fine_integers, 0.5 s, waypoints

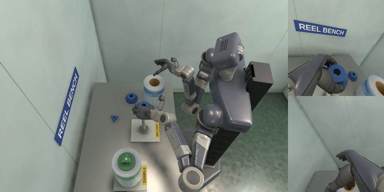R 411 -168 373, 85 8 -51, 9 -100 0, 96, tips 15 -12 123, 21 106 124, 4 106 125, -13 107 122, -28 104 102. L 432 99 311, 19 -73 -65, -97 -23 -2, 69, tips 15 -6 124, 21 -86 125, 4 -93 126, -13 -95 121, -27 -86 109. Base. Camera 288 774 1311, 12 -59 -79, -98 -21 0
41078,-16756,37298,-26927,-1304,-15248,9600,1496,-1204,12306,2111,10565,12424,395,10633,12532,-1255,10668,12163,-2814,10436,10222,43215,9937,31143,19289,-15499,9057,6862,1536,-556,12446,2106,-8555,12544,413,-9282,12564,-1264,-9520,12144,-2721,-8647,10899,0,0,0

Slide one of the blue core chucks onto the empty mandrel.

41061,-16748,37306,-26926,-1303,-15253,9600,1492,-1200,12307,2112,10562,12425,393,10631,12533,-1256,10666,12164,-2814,10435,10224,43149,10074,11734,19287,-15494,9054,5400,1586,-3837,11968,2033,-6560,12348,431,-8565,12519,-1125,-8800,12162,-2703,-8606,10906,1,-2,0
